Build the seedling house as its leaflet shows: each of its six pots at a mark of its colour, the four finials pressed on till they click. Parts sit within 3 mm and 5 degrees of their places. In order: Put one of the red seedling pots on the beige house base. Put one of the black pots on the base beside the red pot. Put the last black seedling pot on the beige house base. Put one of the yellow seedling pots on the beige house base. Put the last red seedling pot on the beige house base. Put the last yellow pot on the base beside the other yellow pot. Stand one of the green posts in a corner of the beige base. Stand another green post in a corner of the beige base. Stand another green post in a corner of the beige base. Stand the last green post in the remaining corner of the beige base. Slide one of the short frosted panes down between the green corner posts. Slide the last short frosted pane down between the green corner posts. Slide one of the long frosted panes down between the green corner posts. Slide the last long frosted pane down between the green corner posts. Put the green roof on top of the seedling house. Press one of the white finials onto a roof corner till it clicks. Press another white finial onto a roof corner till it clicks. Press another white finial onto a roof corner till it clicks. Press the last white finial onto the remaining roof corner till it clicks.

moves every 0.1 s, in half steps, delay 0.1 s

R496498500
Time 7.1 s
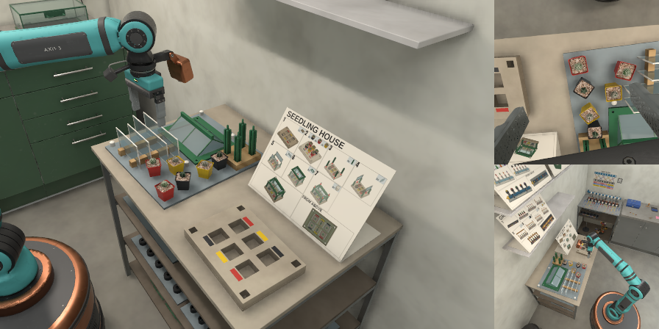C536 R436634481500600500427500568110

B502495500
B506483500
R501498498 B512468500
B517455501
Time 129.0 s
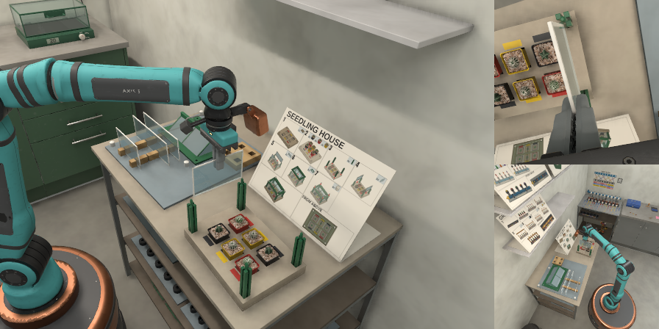C536 R486656457500600500441499581002

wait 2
R496498499498498499500
R496500499
R496504499
R496508499
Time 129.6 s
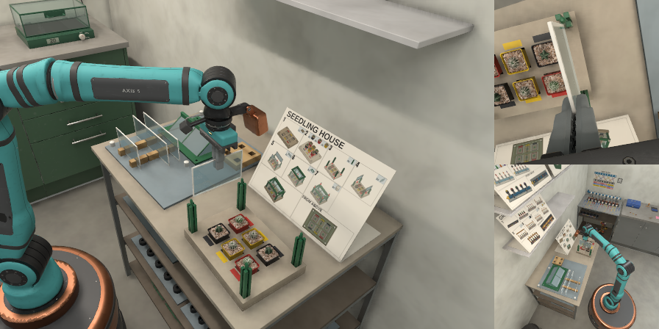C536 R486657457500600500440500580002

R498510499
R497512501501500498500
R497512501
R496512500
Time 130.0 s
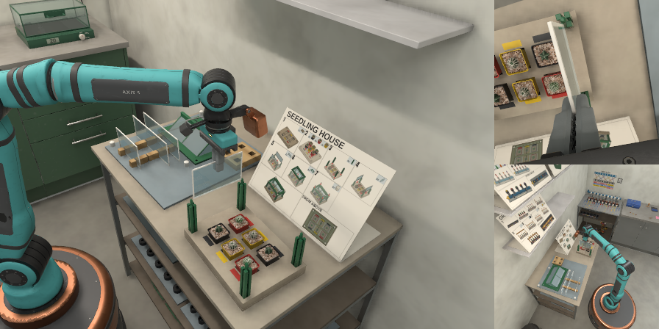C536 R486658457500600500440500580002

R496512499
R496512499
R498512499
R497512501
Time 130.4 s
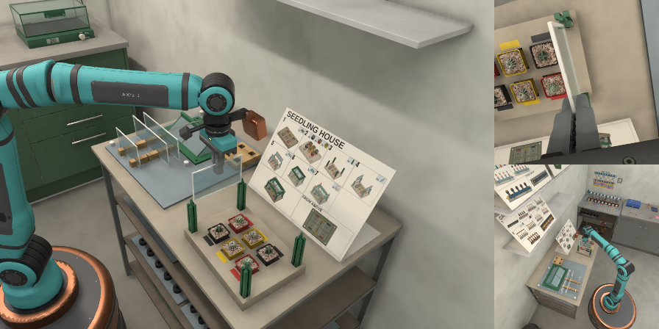C536 R486661457501600500440500580002

R497512501
R496514500
R496510499
hold
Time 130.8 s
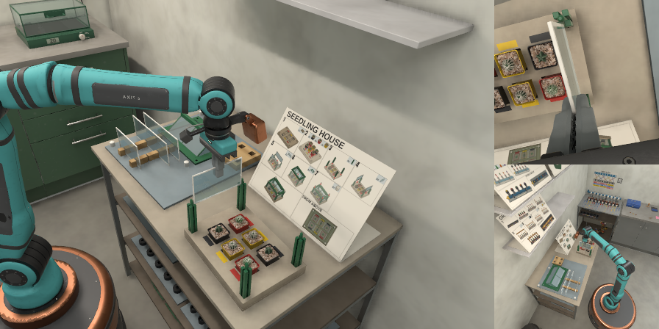C536 R486663457500600500440500580002

R498500499
hold
hold
R497508501
R497522501
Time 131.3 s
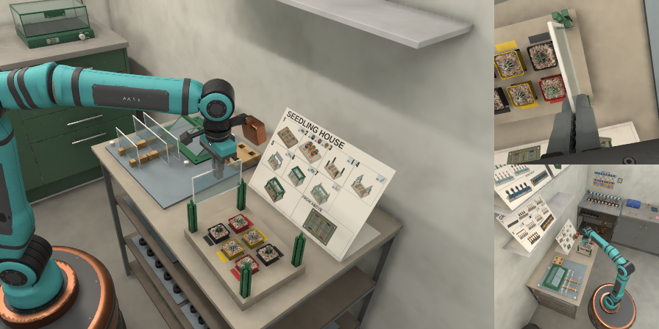C536 R486665457500600500440500580002

R497546501
R496564499
R496578499
R496580499
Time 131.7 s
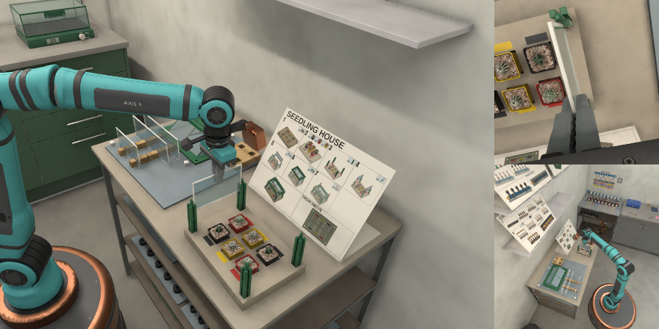C536 R486671457500600500440500580002

R498572499
R497560501
R497544501
R497530501
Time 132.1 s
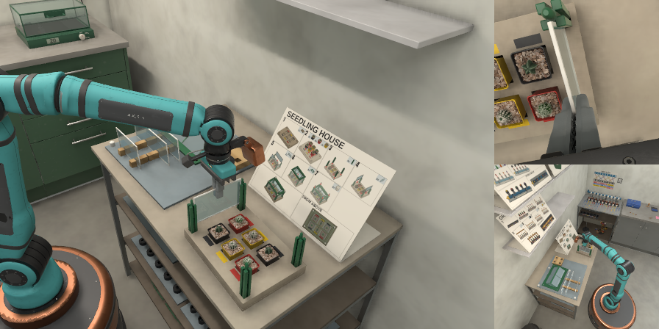C536 R486683457500600500440500580002

R496518499
hold
hold
hold
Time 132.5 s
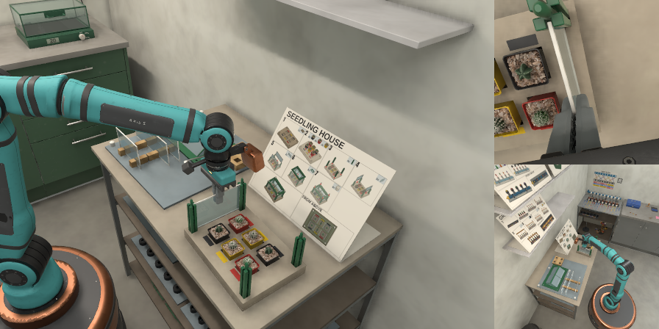C536 R486688457500600500440500580002

R497498501500500500528
hold
hold
hold
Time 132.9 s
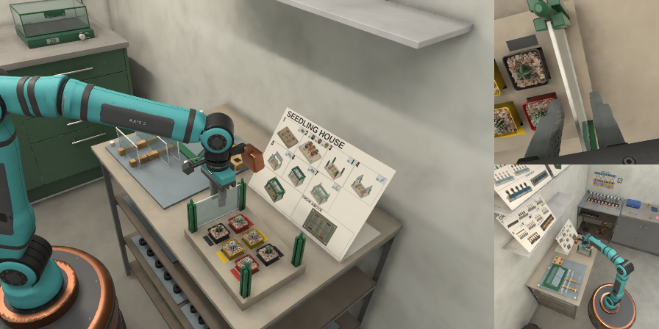C536 R486688457500600500440500580030

hold
hold
hold
R498478499
R496456500
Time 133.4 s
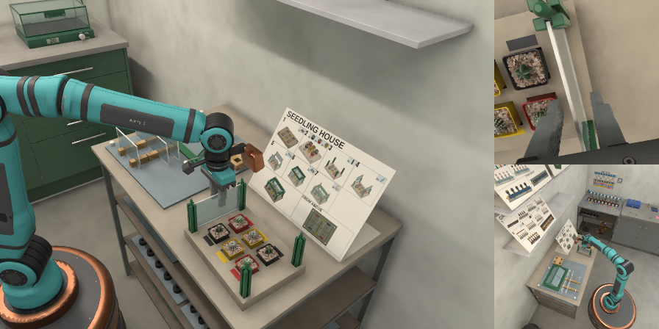C536 R486688457500600500440500580030

R488426508500502500500
R476410519500506500500
R452418542500518500500
R427440562500530500500
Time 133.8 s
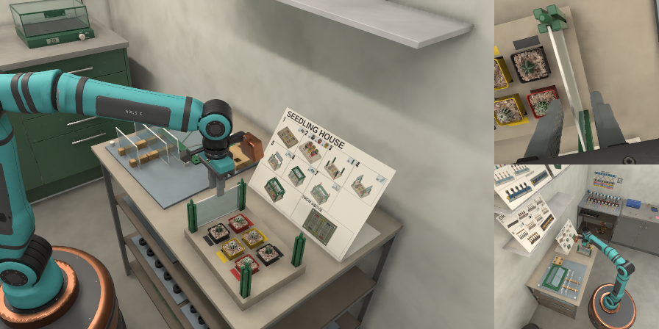C536 R484677458500600500442500581030

R412464580500540500500
R404478583500546500500
R406488584500548500500
R405492581502548501500
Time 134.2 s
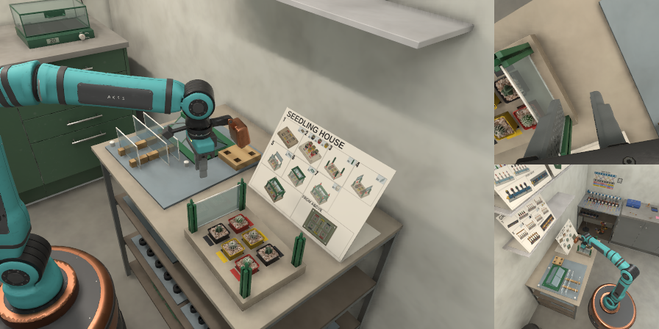C536 R471671471500600499461501592030

R406492584502548501500
R404492583502548501500
R406492584500548500500
R404494583500548500500
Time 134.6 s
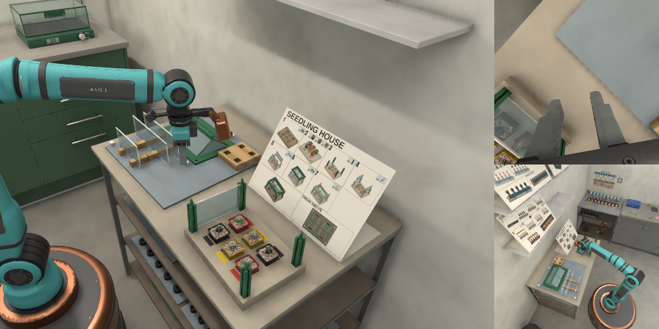C536 R456670484500600500487500599030

R405494581500548500500
R405494581502548501500
R406492582502548501500
R406492584502548501500
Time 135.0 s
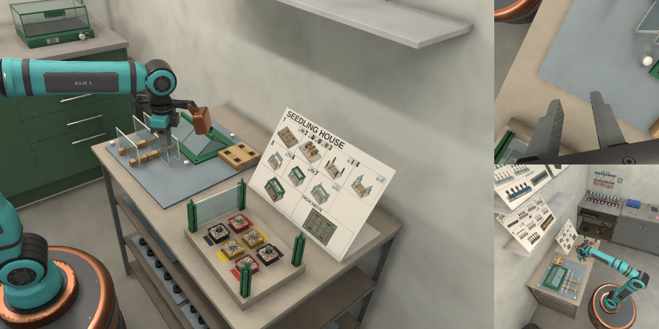C536 R441670497500600499514501599030

R406492584502548501500
R406494584502548501500
R406494582502548501500
R406494582500548500500
